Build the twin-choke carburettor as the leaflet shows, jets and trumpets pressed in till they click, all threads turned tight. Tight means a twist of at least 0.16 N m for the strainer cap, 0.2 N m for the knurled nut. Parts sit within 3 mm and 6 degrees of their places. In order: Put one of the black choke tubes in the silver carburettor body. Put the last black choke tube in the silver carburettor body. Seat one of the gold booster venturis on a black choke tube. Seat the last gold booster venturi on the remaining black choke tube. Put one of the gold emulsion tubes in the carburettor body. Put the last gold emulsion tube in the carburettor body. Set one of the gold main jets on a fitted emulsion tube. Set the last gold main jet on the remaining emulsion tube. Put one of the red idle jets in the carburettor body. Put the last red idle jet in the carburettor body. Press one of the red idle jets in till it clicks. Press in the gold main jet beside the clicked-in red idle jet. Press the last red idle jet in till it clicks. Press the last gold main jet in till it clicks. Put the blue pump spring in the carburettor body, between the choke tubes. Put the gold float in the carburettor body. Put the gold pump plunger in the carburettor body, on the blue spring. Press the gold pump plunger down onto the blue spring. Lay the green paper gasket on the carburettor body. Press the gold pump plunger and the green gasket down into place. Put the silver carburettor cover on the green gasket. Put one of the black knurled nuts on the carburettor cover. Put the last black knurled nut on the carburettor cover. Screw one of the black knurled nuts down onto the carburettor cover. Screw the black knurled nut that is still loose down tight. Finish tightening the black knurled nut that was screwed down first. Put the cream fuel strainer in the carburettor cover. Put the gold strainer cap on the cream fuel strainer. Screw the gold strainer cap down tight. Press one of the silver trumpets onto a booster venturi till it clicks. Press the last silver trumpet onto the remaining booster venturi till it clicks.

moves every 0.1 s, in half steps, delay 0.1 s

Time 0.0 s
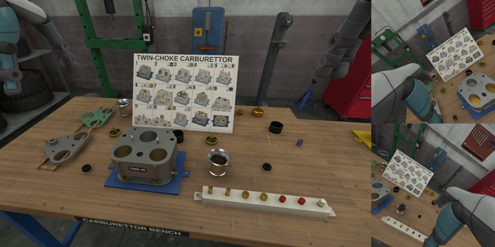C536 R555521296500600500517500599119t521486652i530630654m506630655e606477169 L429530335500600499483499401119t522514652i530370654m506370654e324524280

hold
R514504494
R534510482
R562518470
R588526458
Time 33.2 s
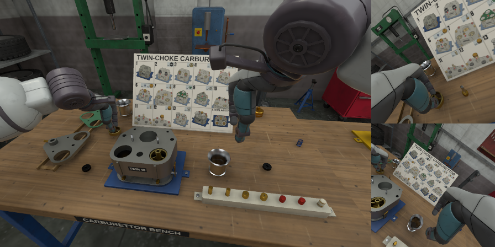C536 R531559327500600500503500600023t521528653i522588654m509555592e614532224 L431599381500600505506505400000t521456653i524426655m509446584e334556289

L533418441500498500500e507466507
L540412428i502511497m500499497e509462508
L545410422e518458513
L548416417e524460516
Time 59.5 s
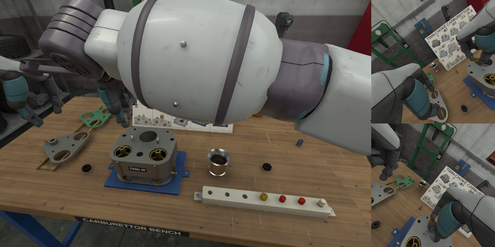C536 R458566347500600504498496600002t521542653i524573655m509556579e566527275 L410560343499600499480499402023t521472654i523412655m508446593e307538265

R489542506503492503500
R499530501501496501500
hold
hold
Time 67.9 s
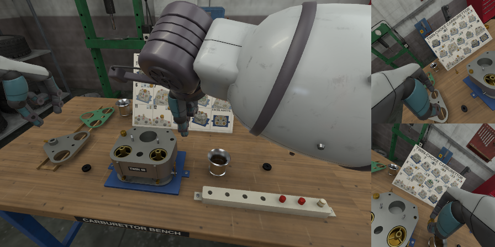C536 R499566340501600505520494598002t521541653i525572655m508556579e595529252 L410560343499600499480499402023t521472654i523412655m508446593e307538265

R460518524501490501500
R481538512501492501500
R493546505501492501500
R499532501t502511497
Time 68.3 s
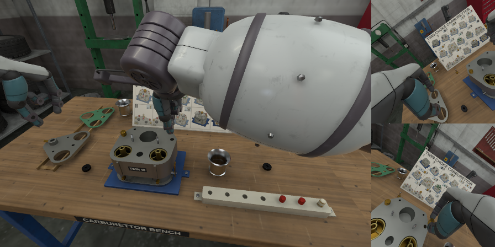C536 R491570344501600505513494599002t521541653i525572655m508556579e588531259 L411560342499600499480499402023t521472654i523412655m508446593e307538265

hold
R501500499500500500500
hold
hold
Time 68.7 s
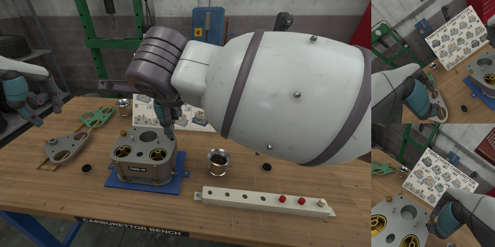C536 R491573344500600506512494599002t522541653i525572655m508556579e589534259 L410560342499600499480499402023t521472654i523412655m508446593e307538265

R500506500
R501510499501500499500
R501514499e501500499
R500514500e501498499
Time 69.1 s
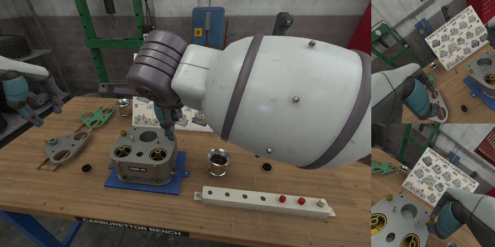C536 R492575344501600506512494599002t522541653i525572655m508556579e589534259 L411560342499600499480499402023t521472654i523412655m508446593e307538265

R500512500
R500508500
hold
R500502500
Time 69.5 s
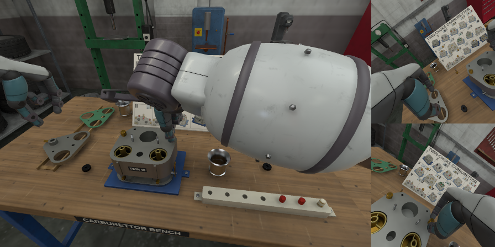C536 R492577344501600506512493599002t522541653i525572655m508556579e589534258 L411560342499600499480499402023t521472654i523412655m508446593e307538265

hold
hold
R500504500501500501500t502509498i501492498
R499508501t500503499i500497499
Rt500499500i500500499
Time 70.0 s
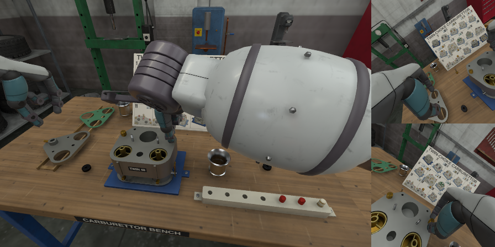C536 R492578344501600507512493599002t522541653i525572655m508556579e590535258 L411560342499600499480499402023t521472654i523412655m508446593e307538265

Ri500500499
Rt500499500i500501500
Rt500499500
Rt500497500i500503500
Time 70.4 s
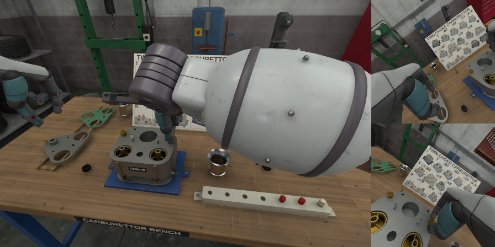C536 R491578344500600507512493599005t522539653i524574655m508556579e590535258 L411560342499600499480499402023t521472654i523412655m508446593e307538265

Rt500494500i499507500m500499503
Rt500495500m500497505
Rt500498500m500499509
R500496500t500501500m500501506
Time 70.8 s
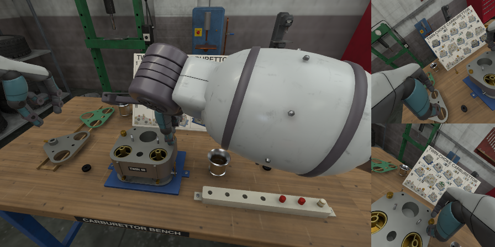C536 R491578344500600507512493599012t521534653i524580655m508554583e590535258 L411560342499600499480499402023t521472654i523412655m508446593e307538265

R500476500500502500500m500500504
R501454499500504500500t500502500i500498500m500500506
R508448494500506500500t500503499i500496499m500500505
R519458488500508500500t500501500i500498500
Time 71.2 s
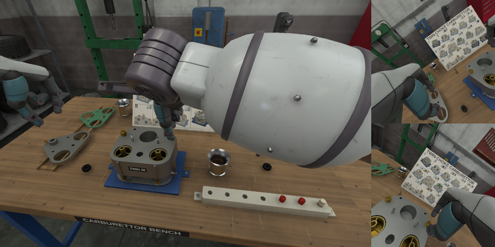C536 R492572344500600507514493599011t522535653i523580655m509554590e589533258 L411560342499600499480499402023t521472654i523412655m508446593e307538265

R547478475500512500500t500501500e527484470
R573500460500514500500e551496446
R593518447500516500500e563510430
R603530442500518500500e566518420
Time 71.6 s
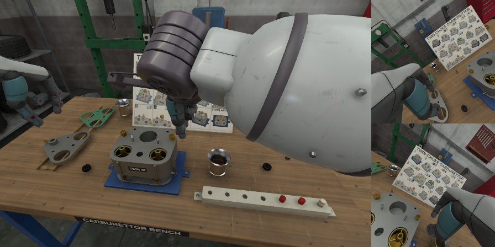C536 R503568338501600508522492597009t522537653i523579655m508554592e595531252 L410560343500600499480499402023t521472654i523412655m508446593e307538265

R604536440499520499500e565520416
R603538442499520499500e559520413
R600540442497520500500e557524409
R603540442497520500500e554524403
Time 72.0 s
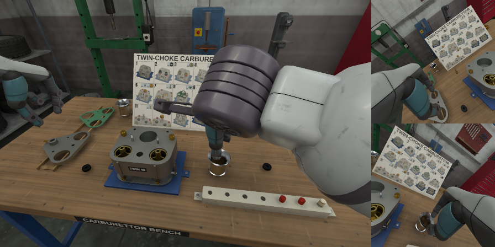C536 R525576325502600507536492593009t522537653i523579655m508554592e609535234 L411560342500600499480499402023t521472654i523412655m508446593e307538265

R604540440499518499500e548520398
R603538442500518500500e542518396
R599540443500520500500e535516397 Le500494500
R593540447499518499500
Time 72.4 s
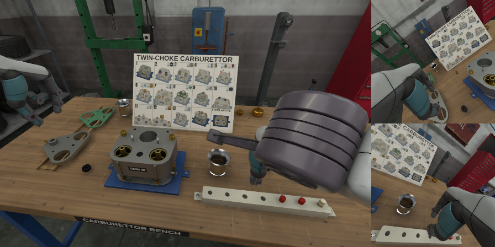C536 R547585312502600507549493587009t522537653i523579655m508554592e619539212 L411560342500600499480499402023t521472654i523412655m508446593e307538265

R573528460499514499500
R547530472499510499500
R522514487
hold
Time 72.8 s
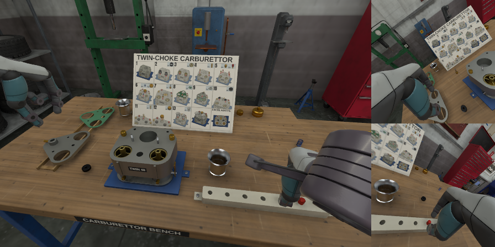C536 R560591304503600506557493582009t522537653i523579655m508554592e623543196 L411560342499600499480499402023t521472654i523412655m508446593e307538265

hold
hold
R506510511499502501500
R511522521497502500500
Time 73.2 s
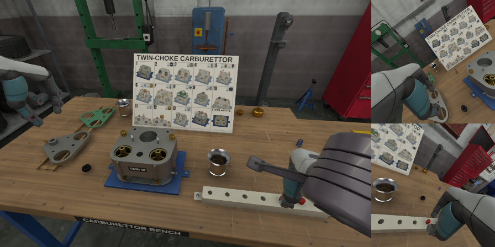C536 R561591304504600506557493582009t522537653i523579655m508554592e624543195 L411560342499600499480499402023t521472654i523412655m508446593e307538265

R509532516
R502534507t500501500i500497500
R500524500t500504500i501494500
hold
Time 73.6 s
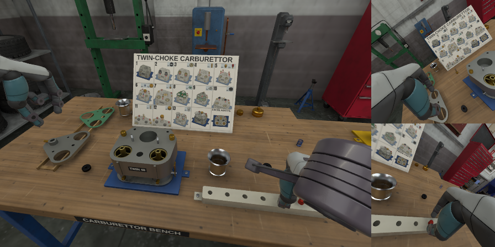C536 R562598307504600505557494582008t522537653i523578655m508554592e623544197 L411560343499600499480499402023t521472654i523412655m508446593e307538265

R500502497t500504500i501494500
R499502499t499504500i500494500
R500504500i500494500
Rt500501500i500497499
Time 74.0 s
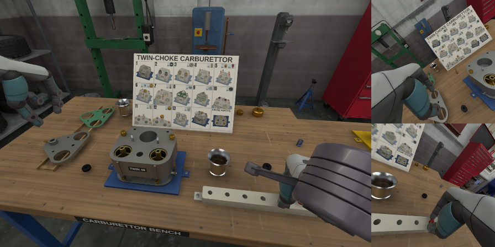C536 R562598307504600505557494582001t521541653i524572656m508554592e623545196 L411560342499600499480499402023t521472654i523412655m508446593e307538265

R500504500499500501500t501505498i501493497m500500498
Rt501510497i502490496m500499496
Rt502511497i502488496
Rt502512497m500500496
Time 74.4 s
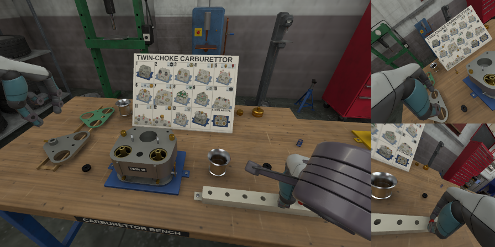C536 R562598307503600505557495582000t521542653i524570655m509554590e623545196 L411560342499600499480499402023t521472654i523412655m508446593e307538265

R501498501m500500496
R501476501t502511497m500500496
R500452500i502488496m500500496e501478499
R493438502500494500500
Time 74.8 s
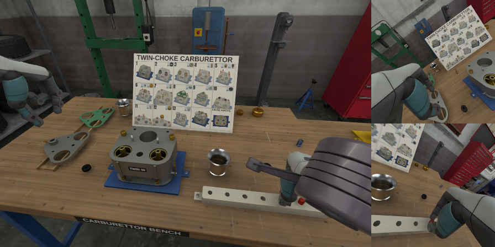C536 R562595307503600505557494582000t521543653i524570655m509554585e623545196 L411560342499600499480499402023t521472654i523412655m508446593e307538265

R482438508500488500500m500500496
R452450524500484500500
R422456540500482500500m500501497
R398460551500480500500e470482599
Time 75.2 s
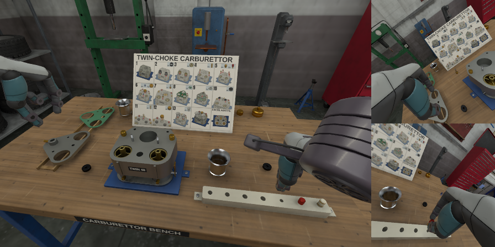C536 R555583310502600505550494587000t521542653i524570655m509554581e622540200 L411560342499600499480499402023t521472654i523412655m508446593e307538265

R390460554500478500500e462478606
R387460555500478500500m500501498e456476606
R387460555501478501500e452476602
R390460554501478501500e445474598
